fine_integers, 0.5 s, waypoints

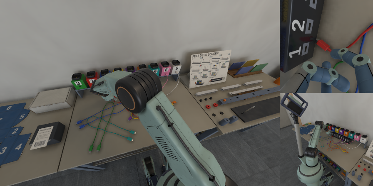R 580 296 45, 43 -14 -89, -85 26 -45, 26, tips 0 28 102, 15 9 147, -15 8 147. Base. Camera 59 191 644, 64 -16 -75, -24 -97 0
58044,29646,4489,-16709,22711,-5482,2555,0,2791,10194,1491,863,14683,-1498,841,14689,0,0,0

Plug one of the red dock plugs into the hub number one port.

59078,29046,2220,-16367,22551,-5880,2559,0,2752,10052,1480,861,14617,-1517,813,14669,-7,34,0
